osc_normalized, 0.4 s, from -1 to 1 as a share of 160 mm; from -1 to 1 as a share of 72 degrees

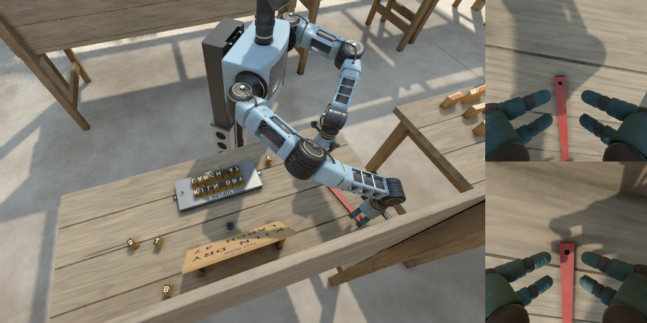R 599 -284 890, 0 0 -100, -58 -81 0, 35, tips 19 -25 110, 19 26 110, -19 26 110, -19 -26 110. L 370 -104 945, 0 1 -100, 62 78 0, 35, tips 19 26 110, 19 -26 110, -19 -26 110, -19 26 110. Base. Camera 323 -768 1791, -23 49 -84, 91 41 -1

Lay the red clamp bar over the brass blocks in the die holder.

[0.000, 0.002, 0.000, 0.000, 0.000, 0.000, 0.37, 0.000, 0.000, 0.000, 0.000, 0.000, 0.000, 0.000, 0.000, 0.000, 0.000, 0.000, 0.000, 0.003, -0.039, -0.264, 0.000, 0.000, 0.012, 0.38, 0.000, 0.000, 0.000, 0.000, 0.000, 0.000, 0.000, 0.000, 0.000, 0.000, 0.000, 0.000, 0.000, 0.000, 0.000]
